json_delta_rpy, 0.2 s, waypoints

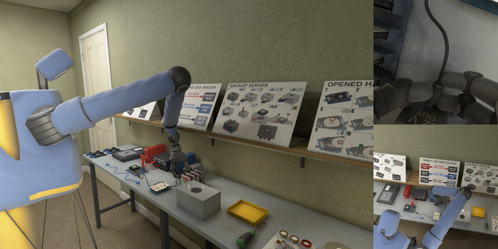R 740 -103 35, 12 -16 -98, -47 86 -20, 6, tips 0 -15 158, 15 15 161, -15 12 160. Base. Camera 143 -1267 621, 47 86 -18, 87 -48 -3

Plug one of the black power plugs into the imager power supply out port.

{"arm": {"position": {"x": 4.1, "y": 1.0, "z": 0.8}, "rotation": {"roll": -0.1, "pitch": 0.3, "yaw": -0.1}, "grip": 0.00, "thumb": {"thumb_x": 0.0, "thumb_y": 6.3, "thumb_z": -3.0}, "index": {"index_x": 0.0, "index_y": -6.8, "index_z": -3.5}, "middle": {"middle_x": 0.0, "middle_y": -5.9, "middle_z": -2.2}}, "base": {"forward": -0.3, "left": -0.1, "turn_left": 0.0}}
